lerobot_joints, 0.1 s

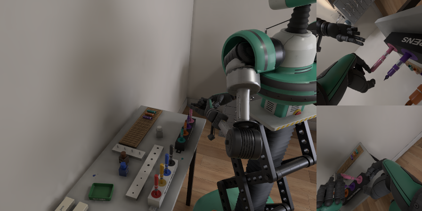R joints 67 34 -120 101 121 15 41, 332 92 105, -29 91 -29, 90 16 -39, 27, tips 15 26 124, 24 68 125, 6 67 125, -10 40 66, -22 39 60. L joints -49 24 -14 126 -111 -23 18, 315 214 154, 86 50 1, -49 84 25, 10, tips 15 -29 124, 15 -63 126, 6 -44 74, -9 -40 66, -21 -39 59. Torso joints 353. Base. Camera -600 816 840, 77 -35 -54, -41 -91 0
{"right_j1.pos": 66.6, "right_j2.pos": 33.8, "right_j3.pos": -120.3, "right_j4.pos": 101.4, "right_j5.pos": 120.5, "right_j6.pos": 15.3, "right_j7.pos": 41.2, "right_grip.pos": 28, "right_thumb_x.pos": 14.7, "right_thumb_y.pos": 25.8, "right_thumb_z.pos": 124.0, "right_index_x.pos": 23.8, "right_index_y.pos": 67.8, "right_index_z.pos": 125.1, "right_middle_x.pos": 6.0, "right_middle_y.pos": 67.2, "right_middle_z.pos": 125.3, "right_ring_x.pos": -9.6, "right_ring_y.pos": 40.0, "right_ring_z.pos": 66.3, "right_little_x.pos": -21.6, "right_little_y.pos": 39.3, "right_little_z.pos": 59.5, "left_j1.pos": -49.2, "left_j2.pos": 24.0, "left_j3.pos": -14.2, "left_j4.pos": 126.3, "left_j5.pos": -111.4, "left_j6.pos": -22.5, "left_j7.pos": 17.7, "left_grip.pos": 10, "left_thumb_x.pos": 14.5, "left_thumb_y.pos": -28.6, "left_thumb_z.pos": 123.9, "left_index_x.pos": 15.0, "left_index_y.pos": -63.5, "left_index_z.pos": 125.7, "left_middle_x.pos": 6.4, "left_middle_y.pos": -43.8, "left_middle_z.pos": 74.1, "left_ring_x.pos": -9.5, "left_ring_y.pos": -40.4, "left_ring_z.pos": 65.8, "left_little_x.pos": -21.0, "left_little_y.pos": -38.9, "left_little_z.pos": 59.4, "t1.pos": 353.3, "forward.pos": 0.0, "left.pos": 0.0, "turn_left.pos": 0.0}

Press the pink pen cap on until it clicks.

{"right_j1.pos": 66.8, "right_j2.pos": 33.4, "right_j3.pos": -120.3, "right_j4.pos": 101.0, "right_j5.pos": 120.8, "right_j6.pos": 15.1, "right_j7.pos": 41.3, "right_grip.pos": 28, "right_thumb_x.pos": 14.7, "right_thumb_y.pos": 25.0, "right_thumb_z.pos": 123.8, "right_index_x.pos": 23.8, "right_index_y.pos": 68.2, "right_index_z.pos": 125.0, "right_middle_x.pos": 5.9, "right_middle_y.pos": 67.1, "right_middle_z.pos": 125.4, "right_ring_x.pos": -9.6, "right_ring_y.pos": 40.0, "right_ring_z.pos": 66.0, "right_little_x.pos": -21.5, "right_little_y.pos": 39.5, "right_little_z.pos": 59.3, "left_j1.pos": -47.7, "left_j2.pos": 24.9, "left_j3.pos": -15.2, "left_j4.pos": 123.4, "left_j5.pos": -111.8, "left_j6.pos": -23.5, "left_j7.pos": 19.5, "left_grip.pos": 12, "left_thumb_x.pos": 14.5, "left_thumb_y.pos": -28.6, "left_thumb_z.pos": 123.9, "left_index_x.pos": 14.9, "left_index_y.pos": -64.5, "left_index_z.pos": 124.9, "left_middle_x.pos": 6.1, "left_middle_y.pos": -44.0, "left_middle_z.pos": 73.8, "left_ring_x.pos": -9.5, "left_ring_y.pos": -40.4, "left_ring_z.pos": 65.8, "left_little_x.pos": -20.8, "left_little_y.pos": -38.9, "left_little_z.pos": 59.5, "t1.pos": 352.8, "forward.pos": 0.1, "left.pos": -0.1, "turn_left.pos": 0.0}
